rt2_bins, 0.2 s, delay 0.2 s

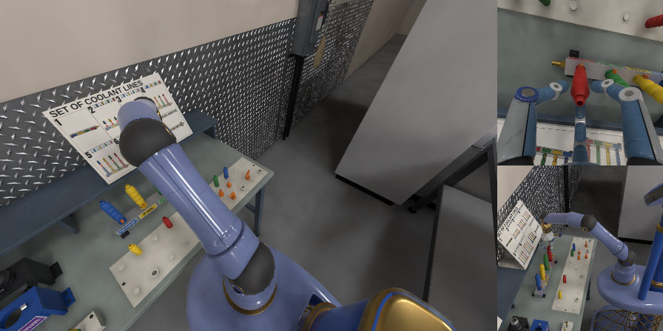R 595 -110 163, -1 -1 -100, 34 94 -1, 40, tips 0 -28 146, 24 14 146, -24 14 146. Base. Camera -9 90 729, 43 -52 -74, -77 -64 0

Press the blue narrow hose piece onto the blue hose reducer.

0 108 104 133 129 129 124 178 128 125 128 131 130 128 125 130 128 128 128 128
